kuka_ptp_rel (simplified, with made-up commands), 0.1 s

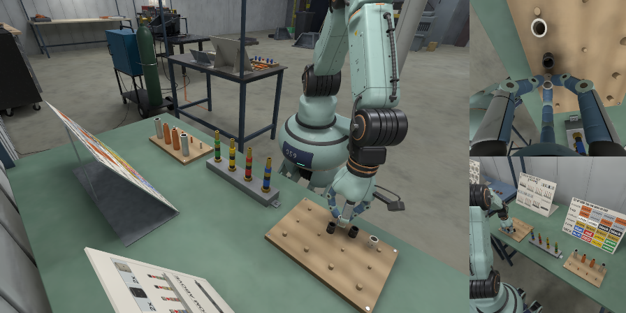R joints -40 27 106 -9 40 88, 352 312 43, 0 1 -100, 75 -66 0, 13, tips 0 -15 146, 13 7 146, -12 7 146. Torso joints 251. Base. Camera 833 404 496, -59 -58 -56, -71 70 2

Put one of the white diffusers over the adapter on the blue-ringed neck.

PTP_REL {A1 -0.01, A2 -0.95, A3 -0.28, A4 0.20, A5 1.26, A6 -0.77}
GRIP(0.1)
